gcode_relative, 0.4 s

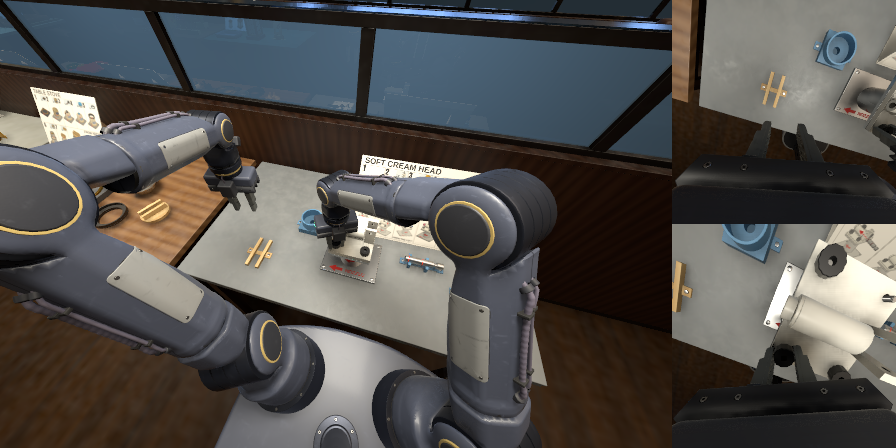R 395 127 172, 0 0 -100, 49 -87 0, 26. L 373 382 282, 0 0 -100, 23 -97 0, 36. Base. Camera 44 23 743, 58 17 -79, 28 -96 0

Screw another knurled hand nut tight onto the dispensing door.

T1 G91 G1 X0.0 Y0.0 Z0.0 A0.0 B0.0 C-50.7 S15.3
